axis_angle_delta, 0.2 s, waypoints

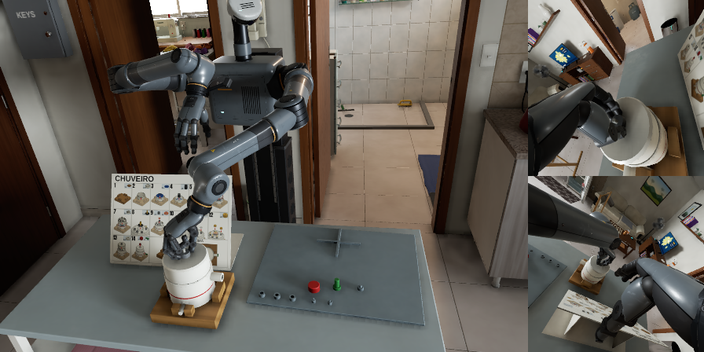R 500 24 1233, 0 0 -100, 100 0 0, 96, tips 17 -13 122, 29 106 123, 6 107 125, -18 107 121. L 756 73 1027, 0 0 -100, -69 72 0, 21, tips 17 -27 123, 25 -64 125, 6 -65 124, -14 -42 57. Camera 1485 628 1717, -81 -33 -48, -34 94 -8

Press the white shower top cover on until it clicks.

right position: 0.4 0.0 -0.2; rotation: -0.03 0.87 -0.49 0.3
left position: 0.0 0.0 -0.5; rotation: 0.13 0.19 0.97 0.4; gripper: 0.6; thumb: 0.4 -3.1 -1.2; index: -0.1 1.7 -0.6; middle: 0.0 1.5 -0.6; ring: 0.0 0.1 0.1
